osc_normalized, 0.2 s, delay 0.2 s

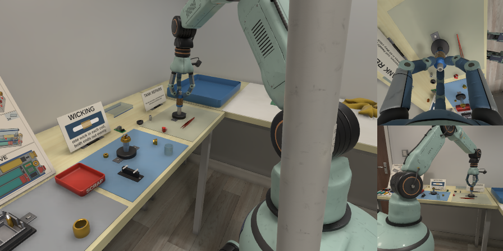R 504 -186 104, 0 1 -100, -82 58 0, 22, tips 0 -18 146, 16 9 146, -17 11 146. Base. Camera -125 475 407, 59 -68 -44, -73 -68 6

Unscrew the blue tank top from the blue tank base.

[0.000, 0.000, 0.000, 0.000, 0.000, -0.154, 0.57, 0.000, -0.032, 0.004, 0.029, 0.017, 0.003, -0.023, 0.014, 0.003, 0.000, 0.000, 0.000]
